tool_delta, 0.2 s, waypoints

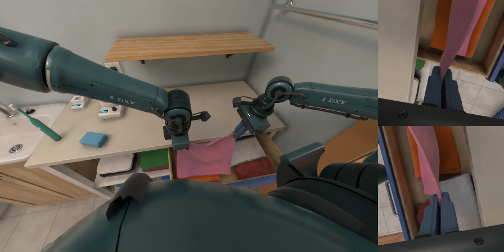R 186 394 303, -31 95 -3, -18 -3 98, 3. L -34 393 258, -4 98 17, 17 17 -97, 3. Base. Head -20 49. Camera 1397, 0 75 66, 100 0 0

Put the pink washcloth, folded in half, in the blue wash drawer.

R497517509495500497498 L500484511504500500498 B500500500
